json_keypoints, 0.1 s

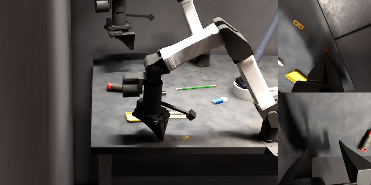R 397 -296 978, -3 3 -100, -1 100 3, 75. L 422 252 873, -3 -6 -100, 74 66 -6, 0. Camera 854 1432 1687, -25 -85 -46, -96 26 5
{"right": {"points": [400.3, -298.9, 1097.8, 397.5, -343.1, 976.6, 396.2, -248.1, 979.2]}, "left": {"points": [424.8, 259.6, 992.6, 429.0, 258.7, 872.3, 414.1, 245.4, 873.5]}}

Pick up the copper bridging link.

{"left": {"points": [429.5, 264.1, 992.7, 434.5, 262.8, 872.4, 418.1, 251.5, 873.5]}}
